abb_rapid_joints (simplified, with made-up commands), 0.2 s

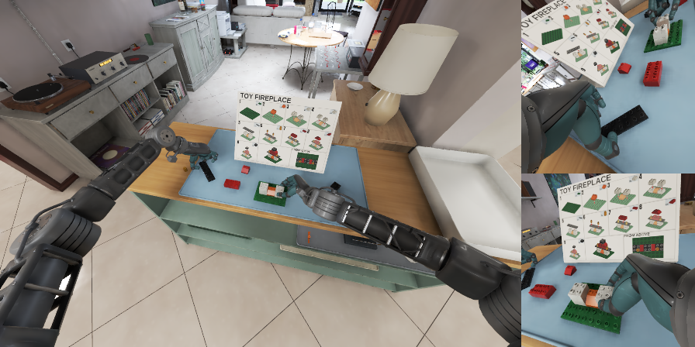R joints 80 34 -101 93 39 -28 108, 622 17 46, 4 69 -73, 100 -5 1, 14, tips 17 26 124, 15 65 125, 6 45 63, -10 43 56. L joints 64 46 -58 58 94 -62 -45, 685 361 39, 1 -1 -100, -70 71 -1, 35, tips 15 -12 111, 15 -81 112, 7 -43 74, -10 -40 66. Torso joints 340. Base. Camera 235 16 619, 61 13 -78, 21 -98 0
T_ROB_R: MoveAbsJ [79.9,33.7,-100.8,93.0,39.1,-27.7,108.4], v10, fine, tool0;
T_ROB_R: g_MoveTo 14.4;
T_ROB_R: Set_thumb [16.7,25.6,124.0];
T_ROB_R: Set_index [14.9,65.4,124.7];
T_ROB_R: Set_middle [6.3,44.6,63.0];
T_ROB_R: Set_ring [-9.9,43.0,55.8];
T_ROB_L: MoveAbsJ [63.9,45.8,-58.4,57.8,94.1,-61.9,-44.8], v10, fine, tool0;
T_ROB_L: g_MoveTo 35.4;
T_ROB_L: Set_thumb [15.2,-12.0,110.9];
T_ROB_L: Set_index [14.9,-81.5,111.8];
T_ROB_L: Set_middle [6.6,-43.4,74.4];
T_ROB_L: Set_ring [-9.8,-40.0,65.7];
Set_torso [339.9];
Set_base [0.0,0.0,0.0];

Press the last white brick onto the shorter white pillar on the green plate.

T_ROB_R: MoveAbsJ [78.2,33.6,-100.7,92.8,37.4,-28.0,109.1], v80, fine, tool0;
T_ROB_R: g_MoveTo 0.4;
T_ROB_R: Set_thumb [18.1,56.8,112.0];
T_ROB_R: Set_index [20.0,36.2,112.9];
T_ROB_R: Set_middle [6.3,44.7,62.9];
T_ROB_R: Set_ring [-9.9,43.0,55.7];
T_ROB_L: MoveAbsJ [63.6,46.3,-58.4,58.7,94.1,-61.8,-44.4], v20, fine, tool0;
T_ROB_L: g_MoveTo 35.8;
T_ROB_L: Set_thumb [15.2,-11.9,110.8];
T_ROB_L: Set_index [15.0,-82.0,111.7];
T_ROB_L: Set_ring [-9.8,-40.0,65.8];
Set_base [-0.1,0.0,0.0];
